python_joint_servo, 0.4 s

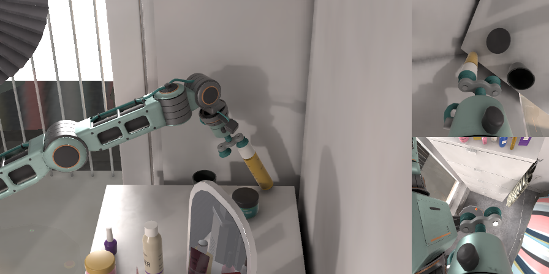R joints 144 40 93 110 63 -51 113, 376 -78 240, 9 56 -82, 99 -17 -1, 40. L joints 136 48 -33 18 22 -76 71, 429 874 142, 20 35 -91, -45 -80 -41, 0. Torso joints 827. Camera 1395 -118 1091, -61 57 -55, 69 73 -1
right.servo_j([2.515, 0.693, 1.630, 1.917, 1.093, -0.896, 1.967])
right.gripper.move(0.040)
left.servo_j([2.378, 0.843, -0.582, 0.313, 0.384, -1.324, 1.242])
left.gripper.move(0.000)
torso.move(0.827)

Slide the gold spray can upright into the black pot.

right.servo_j([2.515, 0.696, 1.631, 1.920, 1.092, -0.896, 1.968])
left.servo_j([2.389, 0.837, -0.600, 0.310, 0.383, -1.359, 1.243])
